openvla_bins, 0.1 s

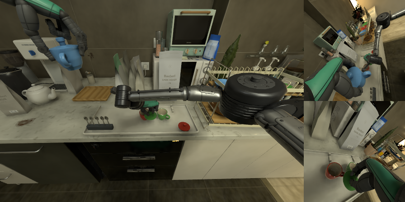R -13 61 527, 13 72 68, 65 -58 49, 8, tips 15 38 124, 23 59 125, 6 63 125, -10 42 56, -22 41 51. L -229 -131 275, 6 79 62, -82 39 -42, 53, tips 15 -11 124, 24 -79 125, 6 -80 125, -10 -43 56, -22 -42 51. Base. Head 0 30. Camera 469, 0 -81 -59

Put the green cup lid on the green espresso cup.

134 121 130 128 116 119 0 128 128 128 128 128 128 128 128 128 128 128 128 128 128 128 128 128 128 128 128 128 101 128 128 128 128 128 128 128 128 128 128 128 128 128 128 128 128 128 128 128 128
